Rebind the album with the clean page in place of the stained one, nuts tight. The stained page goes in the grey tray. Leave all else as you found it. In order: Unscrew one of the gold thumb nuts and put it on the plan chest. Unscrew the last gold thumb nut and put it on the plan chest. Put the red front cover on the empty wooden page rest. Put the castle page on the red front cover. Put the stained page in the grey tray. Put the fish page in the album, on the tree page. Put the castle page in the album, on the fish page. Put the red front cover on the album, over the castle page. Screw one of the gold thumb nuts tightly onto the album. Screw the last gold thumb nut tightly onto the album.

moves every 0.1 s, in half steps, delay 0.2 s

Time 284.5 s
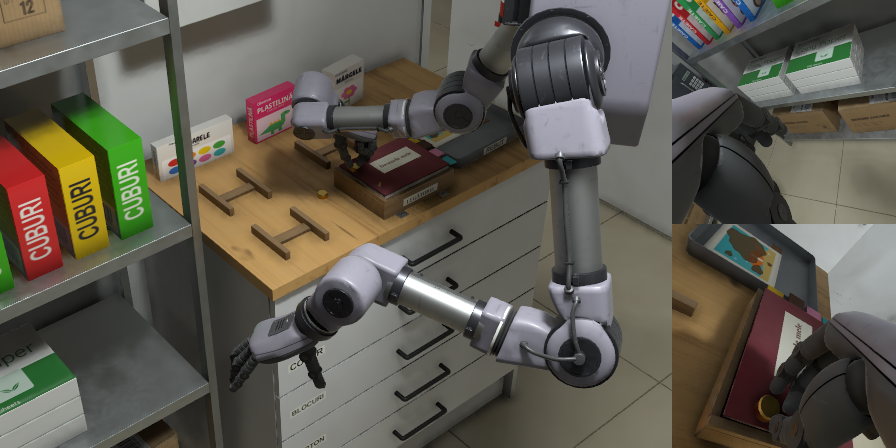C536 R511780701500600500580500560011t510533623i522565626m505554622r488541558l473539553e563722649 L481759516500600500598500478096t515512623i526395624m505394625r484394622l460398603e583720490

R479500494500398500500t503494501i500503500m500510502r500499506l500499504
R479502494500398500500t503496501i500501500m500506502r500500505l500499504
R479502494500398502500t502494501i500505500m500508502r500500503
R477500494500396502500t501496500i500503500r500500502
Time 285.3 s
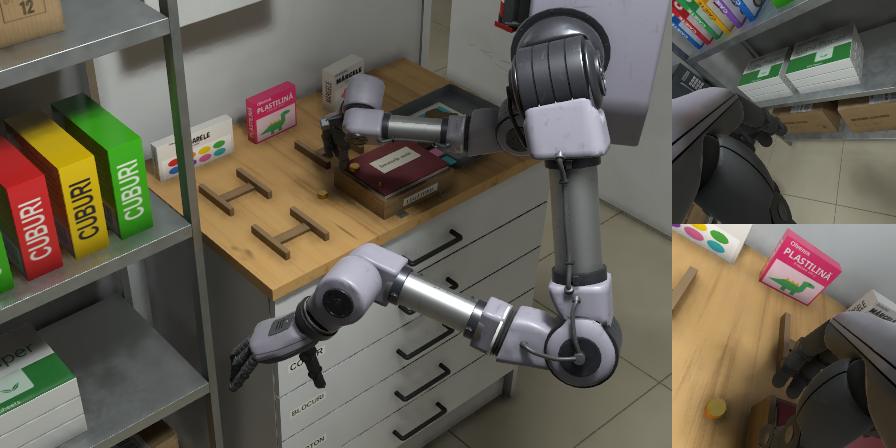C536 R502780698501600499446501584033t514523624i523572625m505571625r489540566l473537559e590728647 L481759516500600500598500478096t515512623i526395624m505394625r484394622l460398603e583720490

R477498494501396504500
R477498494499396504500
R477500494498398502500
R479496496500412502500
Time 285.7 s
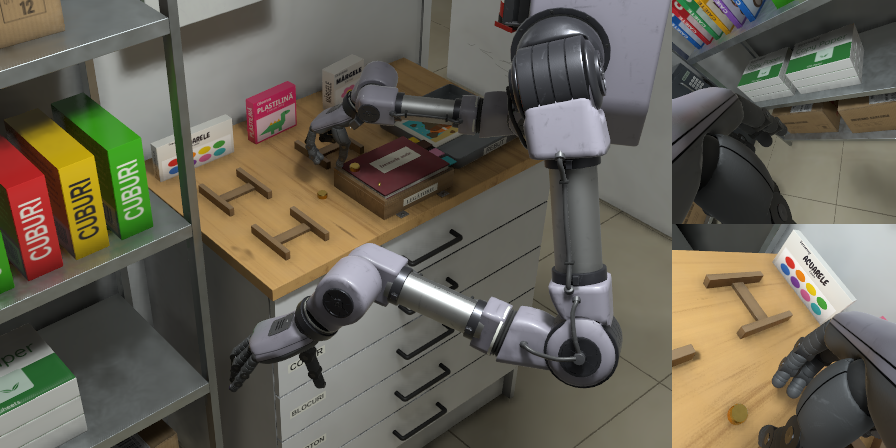C536 R497781697501600500403501524033t514523624i523572625m505571625r489540566l473537559e594726661 L481759516500600500598500478096t515512623i526395624m505394625r484394622l460398603e583720490

R487496498501450504500
hold
hold
R500498500500498500500
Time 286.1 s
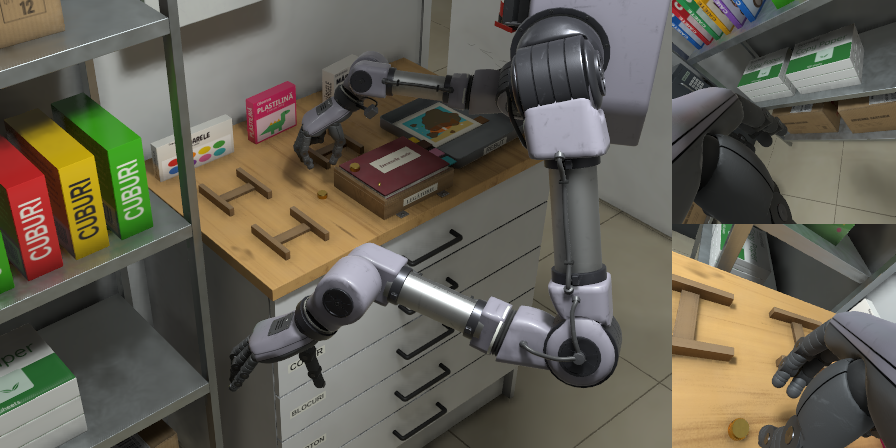C536 R494780696500600501401500484033t514523624i523572625m505571625r489540566l473537559e591723669 L481759516500600500598500478096t515512623i526395624m505394625r484394622l460398603e583720490

hold
hold
R500534500498500500500t501502500i500497500m500498500
R500570500t501504500
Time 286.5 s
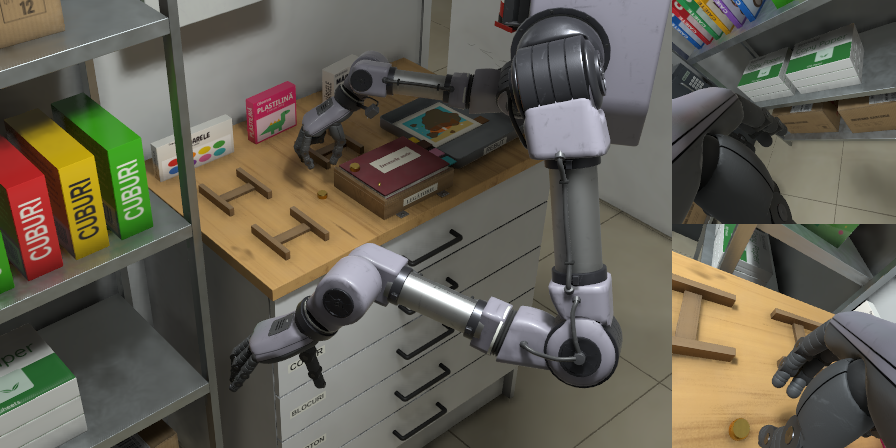C536 R494780696500600500401500483033t514523624i523572625m505571625r489540566l473537559e591723669 L481759516500600500598500478096t515512623i526395624m505394625r484394622l460398603e583720490

R500582500t500501500i500499500m500499500
R500574500i500499500
R500554500t500504499i500497499m500498499r500500499l500500499
R500530500t500501500i500498500m500499500r500500501l500500501
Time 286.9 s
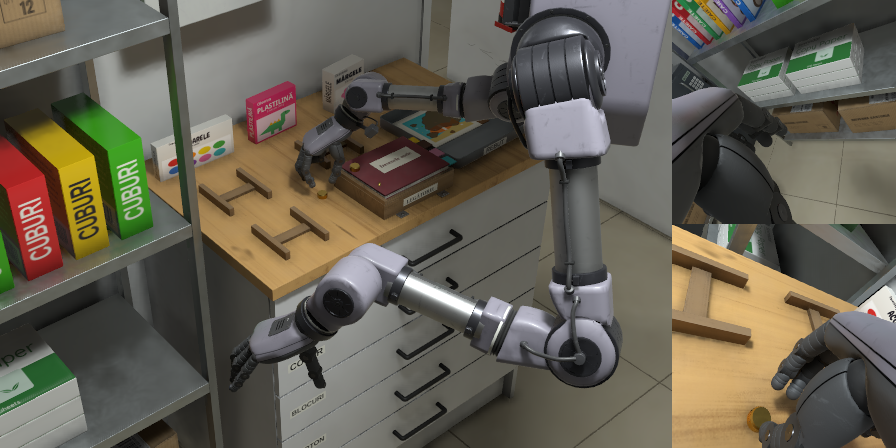C536 R494796697500600499401500483029t515525624i522569625m505570625r489540566l473537559e585723666 L481759516500600500598500478096t515512623i526395624m505394625r484394622l460398603e583720490

R500512500t500503500i500496500m500496500r500500501l500500501
Rt500502501
Rt500503500i500495500m500496500
Rt500504500i500495500m500496500
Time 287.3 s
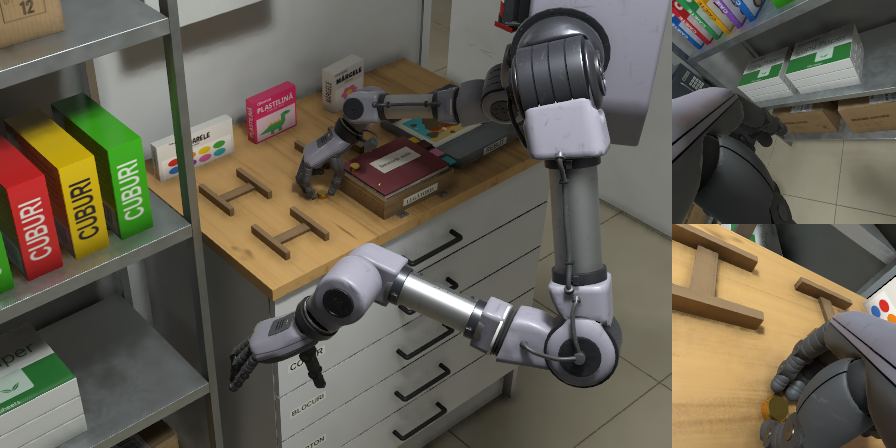C536 R494800696500600500401500483023t515528624i522565625m505566625r489540566l473537560e583723665 L481759516500600500598500478096t515512623i526395624m505394625r484394622l460398603e583720490

Rt500504500i500495500m500496500
Rt500501500i499495500m500496500
Rt500499500i500500499m500496501
Ri500500499m500496500
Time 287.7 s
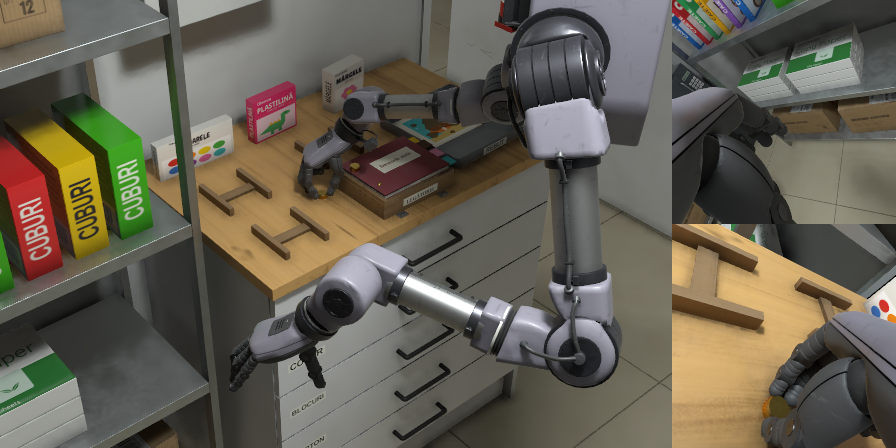C536 R494800696500600500401500483017t515529625i522561626m505561625r489540566l473537560e583723665 L481759516500600500598500478096t515512623i526395624m505394625r484394622l460398603e583720490

hold
Rt501506499i500496500m500499499r500500499l500500499
Rt501509498i500495499m500498498r500500497l500500497
Rt500506499i500497500m500499499
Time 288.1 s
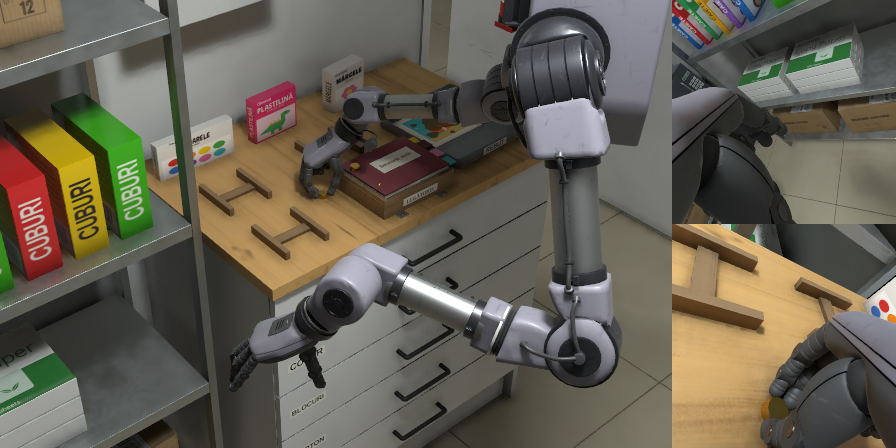C536 R494800696500600500401500483017t515528625i522561625m505559626r489540566l473537560e583723665 L481759516500600500598500478096t515512623i526395624m505394625r484394622l460398603e583720490

Ri500497499r500500497l500500497
Rt500506498m500498499r500500497
Rt501507498i500496499r500500497l500501498
Rr500501497
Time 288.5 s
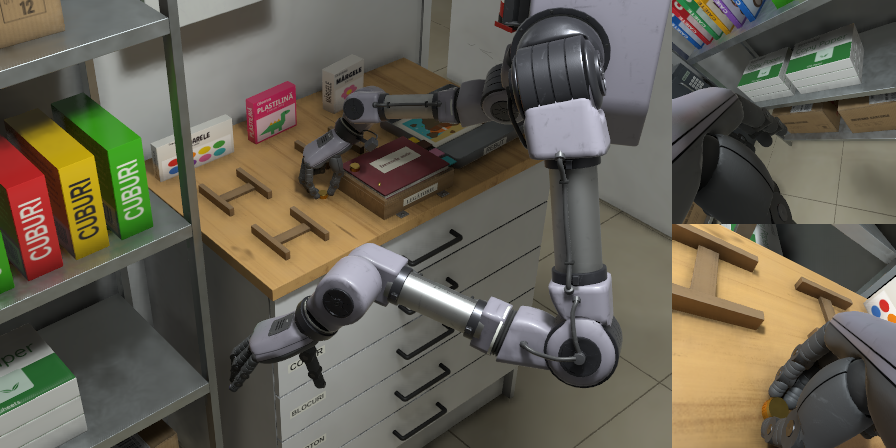C536 R494800696500600500401500483016t515529624i522560625m505560625r489540562l473537556e583723665 L481759516500600500598500478096t515512623i526395624m505394625r484394622l460398603e583720490

R500494500m500497499l500501498
R500464500r500501498
R500428500l500501498
R506412499500490500500r500501499
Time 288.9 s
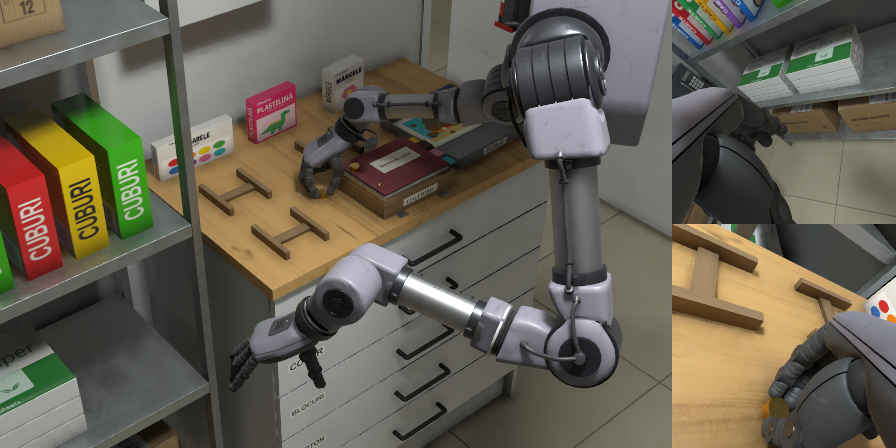C536 R494797696500600500401500483015t515530624i522560626m505560625r488541559l473539554e585723666 L481759516500600500598500478096t515512623i526395624m505394625r484394622l460398603e583720490

R515418495500472500500t501508498r500501499
R535448490500442500500i500495498
R552478484498414500500
R558494481498402498500
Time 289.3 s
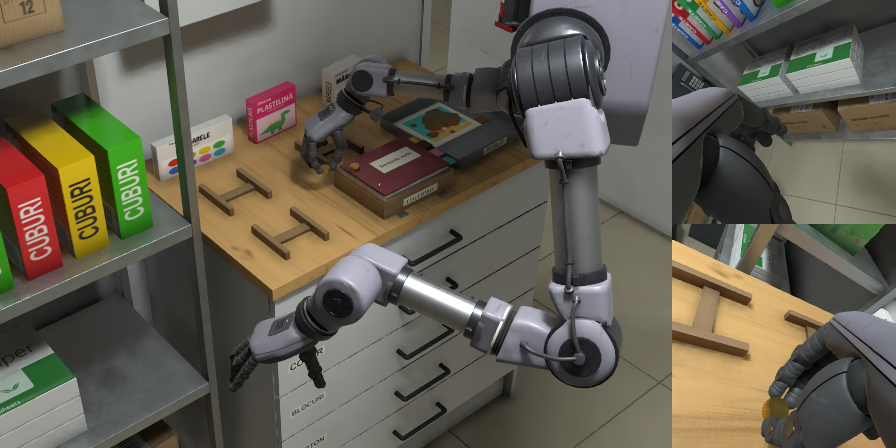C536 R498781695500600501408500462015t515530624i522560626m505560625r488542558l472539552e592721673 L481759516500600500598500478096t515512623i526395624m505394625r484394622l460398603e583720490

R558496481498400500500
R559500479498400500500
R561502480498398498500
R557500479498398498500
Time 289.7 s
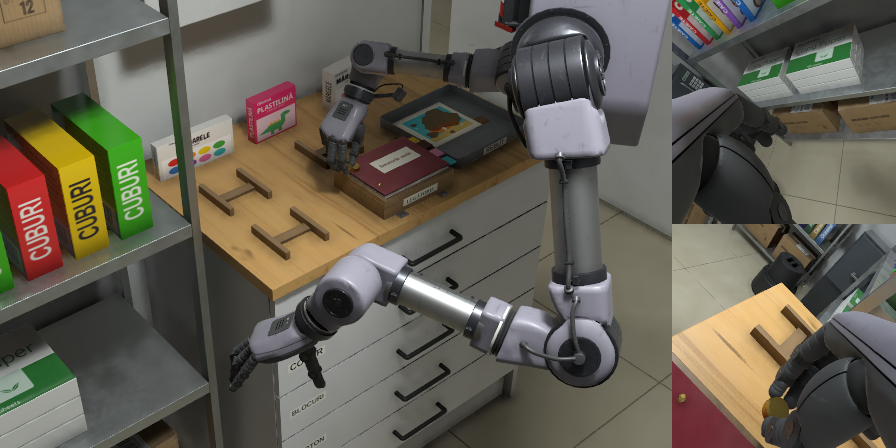C536 R509780691500600501448501414015t515530624i522560625m505560625r488542558l472539552e591718679 L481759516500600500598500478096t515512623i526395624m505394625r484394622l460398603e583720490

R555500480498402498500
R546510483498422498500
R530520488500446498500
R515514493500472498500
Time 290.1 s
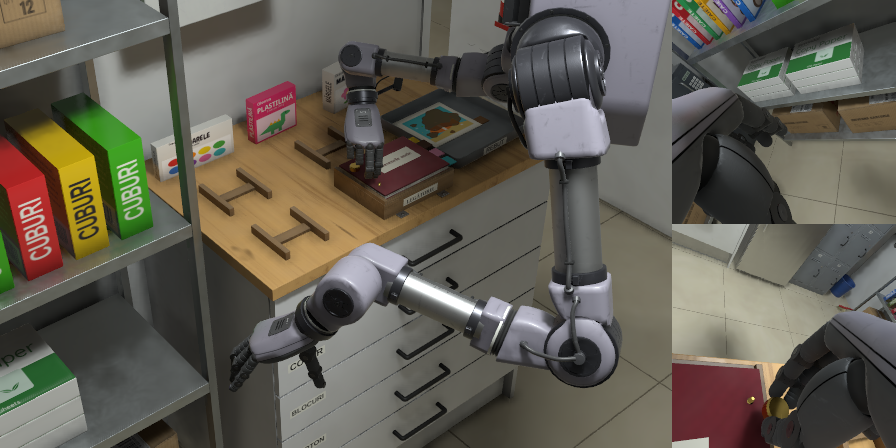C536 R523781687499600500523500403015t515530624i522560625m505560625r488542558l472539552e584719675 L481759516500600500598500478096t515512623i526395624m505394625r484394622l460398603e583720490

R504504497
hold
hold
R500504498t500509498i500495499
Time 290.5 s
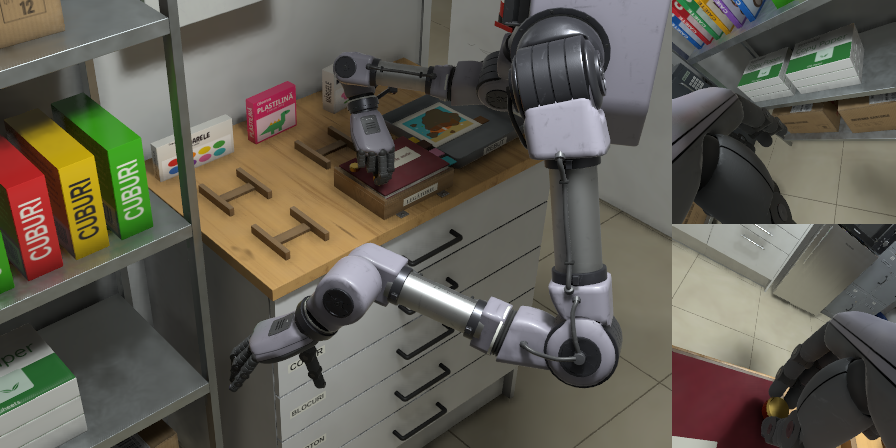C536 R525783686500600500534500406015t515530624i522560625m505560625r488542558l472539552e582720672 L481759516500600500598500478096t515512623i526395624m505394625r484394622l460398603e583720490

R502508498t500511497i499493498m500496498r500500499l500501499
R502508498t501511497m500495498
R500508498
R500508500r500501499l500500499
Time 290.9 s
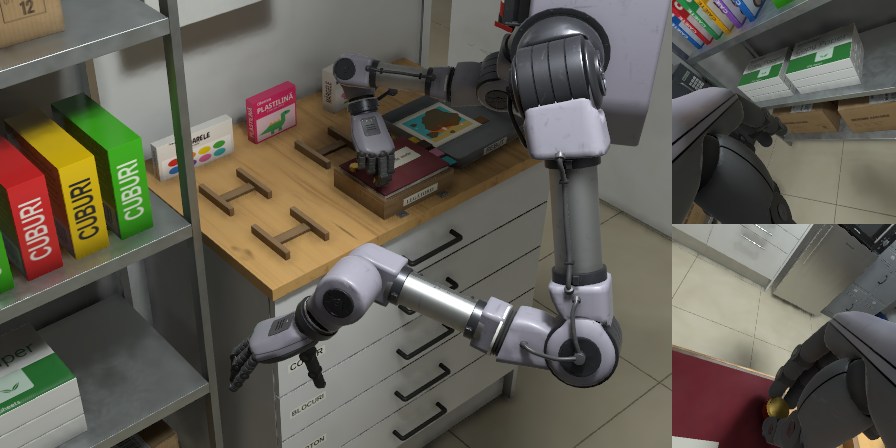C536 R525784686500600500534500406014t514530624i522560625m505560625r488542557l472540552e582720672 L481759516500600500598500478096t515512623i526395624m505394625r484394622l460398603e583720490

R500508500500506500500
R498504500500546500500
R500502500500588500500
R500502500500606500500
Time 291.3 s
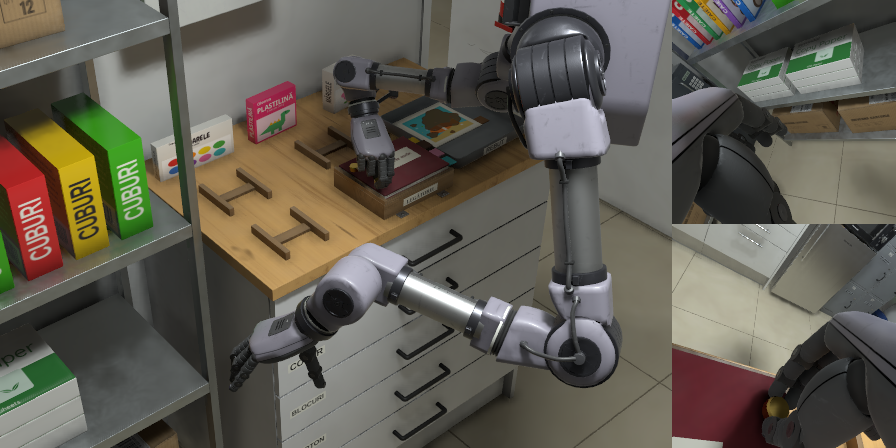C536 R525785686500600500521500402014t515530624i522560625m505559625r488543556l472540551e585720673 L481759516500600500598500478096t515512623i526395624m505394625r484394622l460398603e583720490

R500502500500614500500
R502502500500614502500
R502502502500610502500
R502502502500612502500
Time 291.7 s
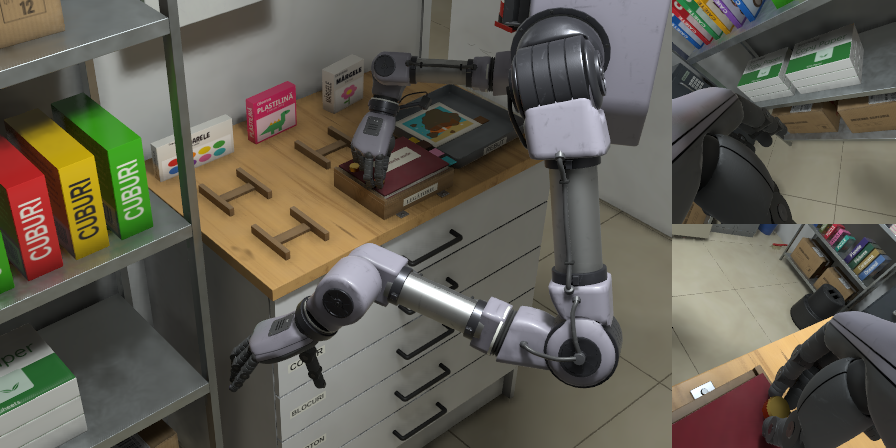C536 R525785686501600500443501418014t514530624i522560625m505559625r488543556l472540551e608717679 L481759516500600500598500478096t515512623i526395624m505394625r484394622l460398603e583720490

R502502500500614502500
R502502500500614502500
R502502500500610502500
R504502499502614502500
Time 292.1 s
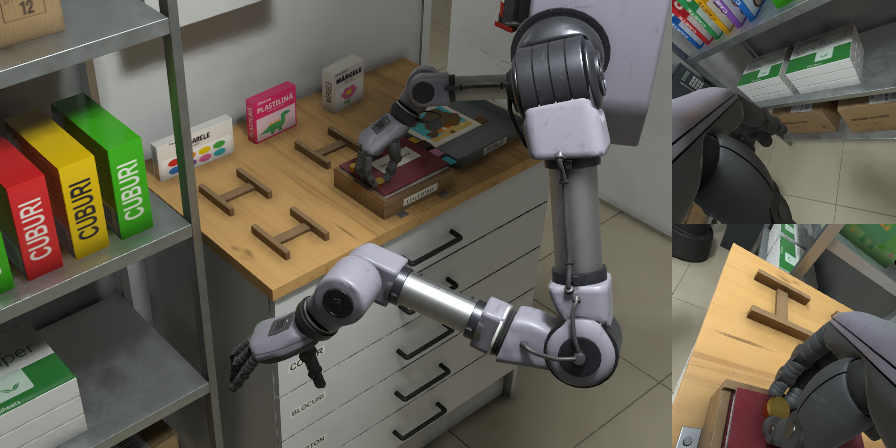C536 R524785686501600499401501486014t514530624i522560625m505559625r488543556l472540551e623719668 L481759516500600500598500478096t515512623i526395624m505394625r484394622l460398603e583720490

R502502500502614500500
R502502498502612500500
R502502498502614500500
R502502498504612499500
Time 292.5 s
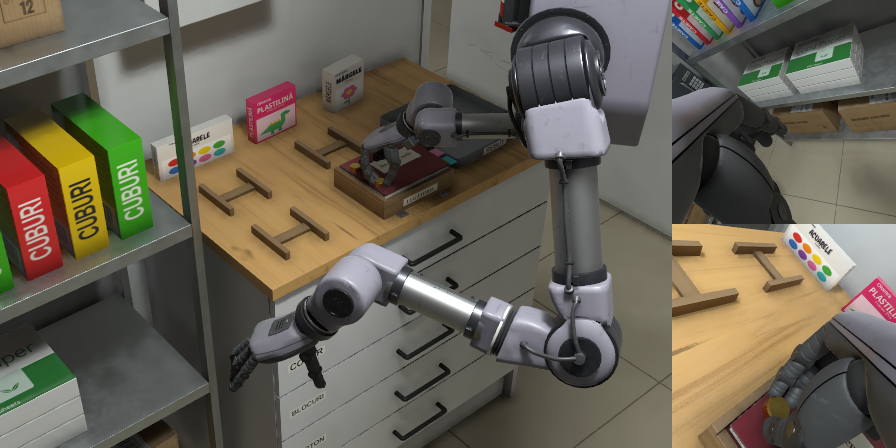C536 R525785686500600498417501555014t514530624i522560625m505559625r488543556l472540551e622724649 L481759516500600500598500478096t515512623i526395624m505394625r484394622l460398603e583720490

R502502498502612498500
R502502498502612498500
R502502498502614498500
R502502498502612498500t503510498i499492498
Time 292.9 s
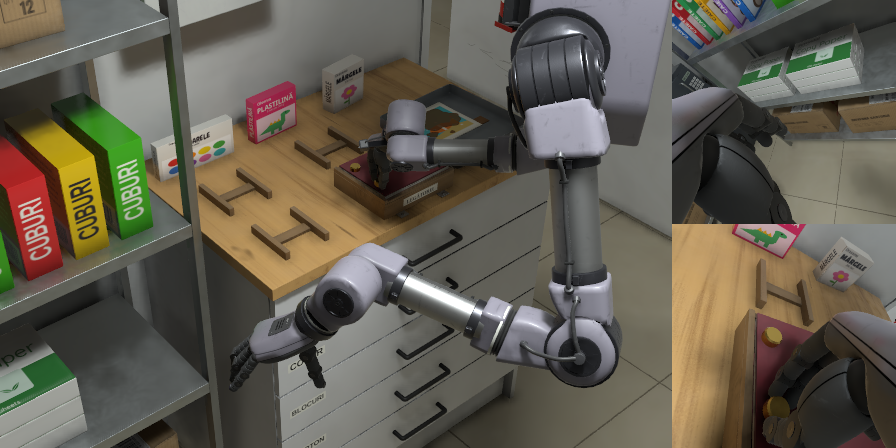C536 R525785686499600500496500600014t514530624i522560625m505560625r488543556l472540551e602729631 L481759516500600500598500478096t515512623i526395624m505394625r484394622l460398603e583720490

R500502498500612498500
R499502496500612498500
R499502496500604498500
R500500498500566498500
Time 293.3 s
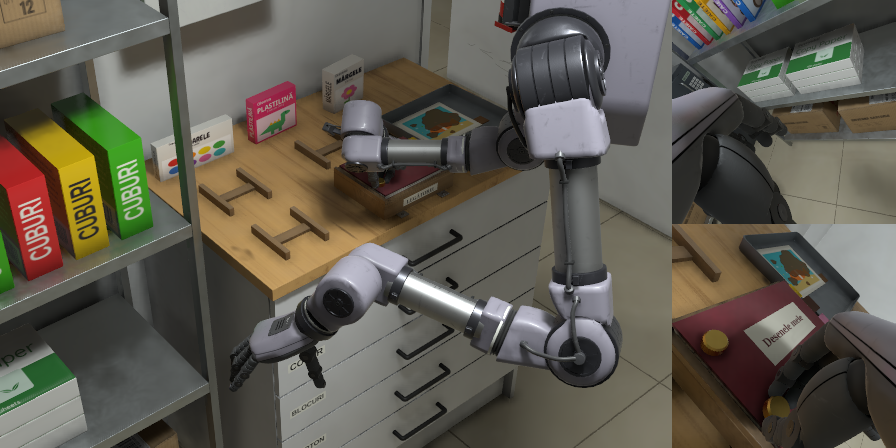C536 R525785686499600501571500570014t515531624i522560626m505560625r488543556l472540551e581728636 L481759516500600500598500478096t515512623i526395624m505394625r484394622l460398603e583720490

R500500498500524498500
hold
hold
R500502498t501508498i499493498m500497499
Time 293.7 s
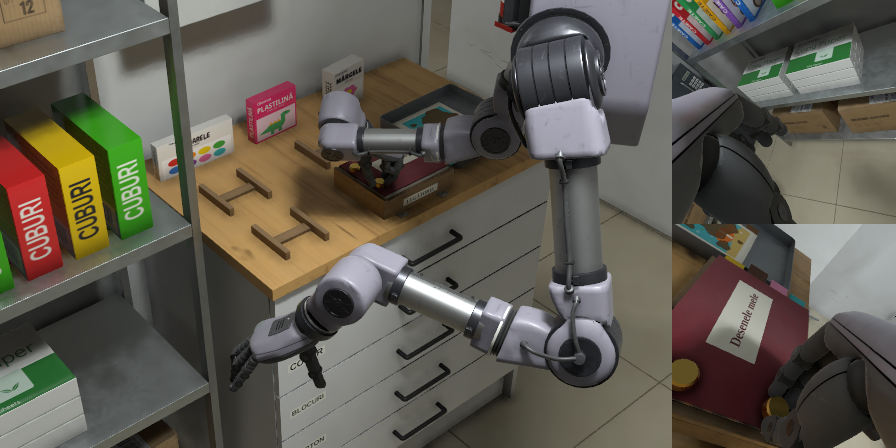C536 R525785686500600501588499547014t515530624i522560626m505559625r488543556l472540551e575727640 L481759516500600500598500478096t515512623i526395624m505394625r484394622l460398603e583720490

Rt500503499i500498499m500499499
R500498498t500499500i500501500m500501500
R500494498498494500500
R500496500498454500500t500499500m500501500
R500498500500412500500t500499500i500500499
R500500498500392502500t500497500i500502500m500502500
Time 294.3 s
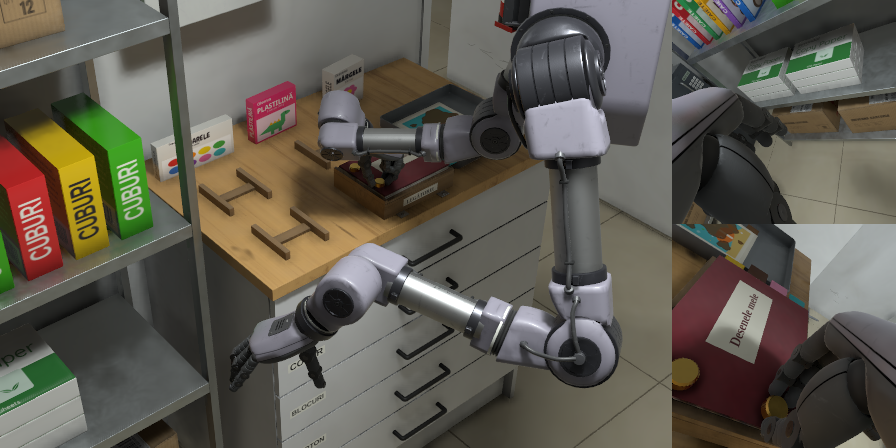C536 R524784686500600500585500552017t515529624i522562626m505561625r488543556l472540551e578727638 L481759516500600500598500478096t515512623i526395624m505394625r484394622l460398603e583720490

R500500500500388502500t500494500i501508499m500507500r500499503l500499502
R500500502502388502500t500495500i501508499m500507500r500498506l500499504
R500500500502390502500t500498500i500504500r500497507l500499505
R500500500500388502500t500501500r500498506l500499505
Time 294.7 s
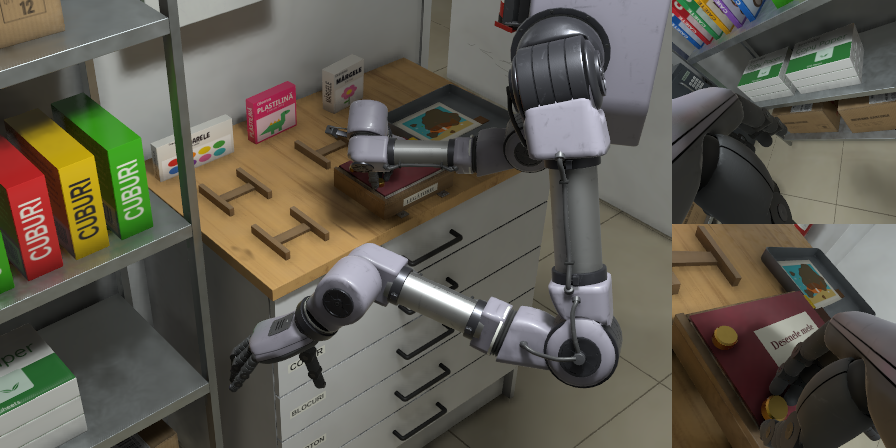C536 R525785686500600499523501597027t515525624i522567625m505566625r488543558l472539552e597729631 L481759516500600500598500478096t515512623i526395624m505394625r484394622l460398603e583720490

R500498502500390502500l500499504
R500498502500388502500i500499500r500500502l500499503
R500498502500388502500
R500498502498388502500r500500501
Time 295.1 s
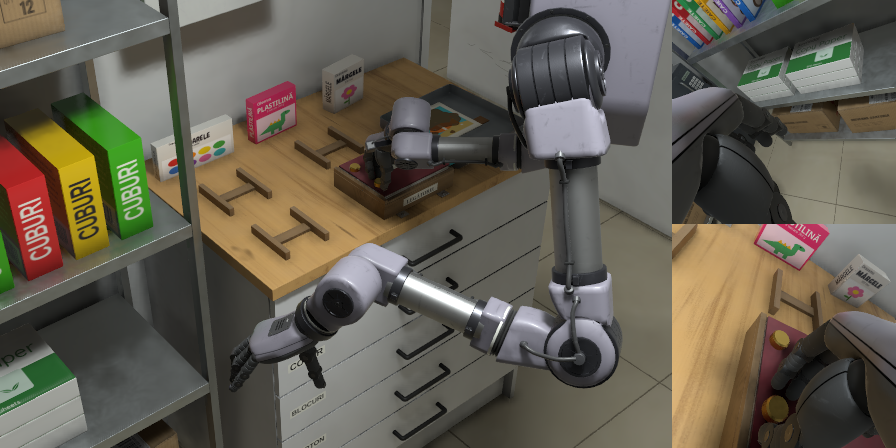C536 R525785686501600500444500583030t515525624i522570626m505569625r489540565l473538558e616727639 L481759516500600500598500478096t515512623i526395624m505394625r484394622l460398603e583720490

R500498502498388502500
R500498500498388502500
R500498500498390500500
R498498500498386500500
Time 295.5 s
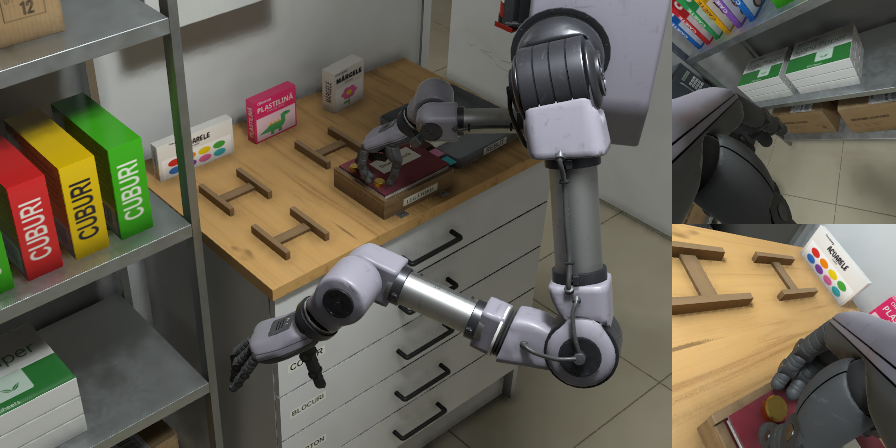C536 R525785686500600501401500514029t515525624i522569626m505569625r489540566l473538559e624720661 L481759516500600500598500478096t515512623i526395624m505394625r484394622l460398603e583720490

R498498502496388501500
R498498500496390499500
R498496500498390500500
R498496500498388500500
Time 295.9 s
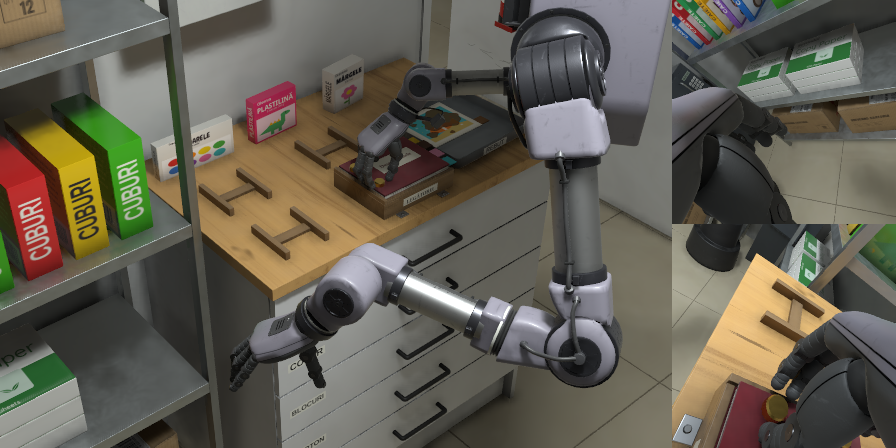C536 R525785686500600501417501444029t515525624i522569626m505569625r489540566l473538559e617716677 L481759516500600500598500478096t515512623i526395624m505394625r484394622l460398603e583720490

R500498500498386498500
R498498500498388498500
R498498498499396496500t500502500i500497500m500498500
R500502498499436496500t500505500i499494500m500495500
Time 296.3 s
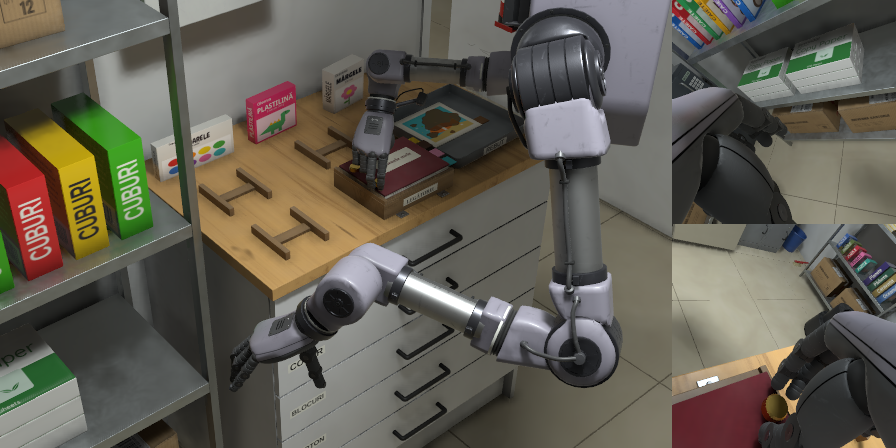C536 R525785686499600500496500400029t515525624i522569626m505569625r489540566l473538559e590719676 L481759516500600500598500478096t515512623i526395624m505394625r484394622l460398603e583720490

R502506500500474498500i499494500m500495500
Rt500504500i499493500m500495500
Rt500504500i499493500m500495500
Rt500504500i499493499m500495500
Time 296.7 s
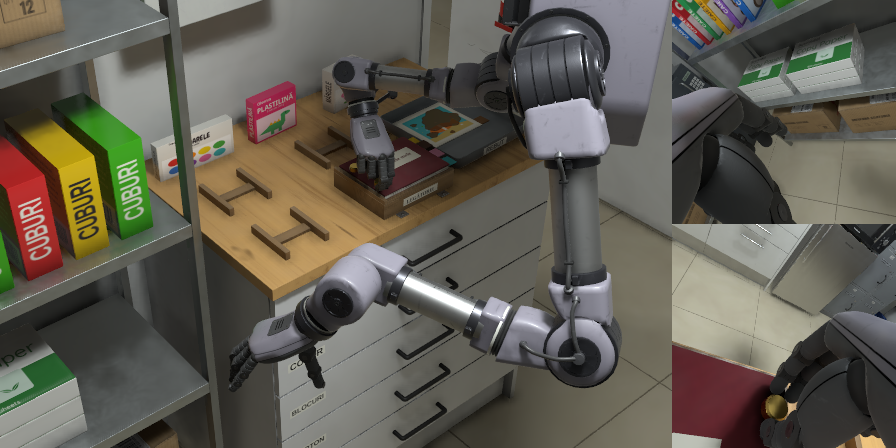C536 R525786686500600500535500406020t515529624i522563626m505564625r489540566l473538559e581720671 L481759516500600500598500478096t515512623i526395624m505394625r484394622l460398603e583720490

Rt500499500i500498499m500495500
R498500500500508500500t500505499i500495499m500498499
R498502500500546500500t501510497i499493498m500497498r500500498l500500498
R498502500502588500500t501514496i499491497m500496497r500500497
